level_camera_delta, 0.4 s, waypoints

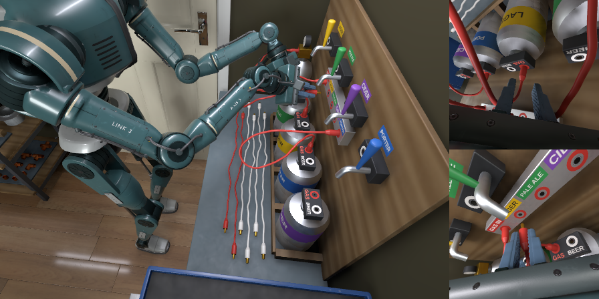R 277 489 634, 87 41 26, -8 64 -77, 14. L 252 542 705, 47 67 -57, 78 -1 63, 28. Base. Camera 839, 1 78 63, 100 -2 0

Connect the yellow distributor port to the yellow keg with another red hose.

R508502502499500500486 L494491509500500501501 B500500500
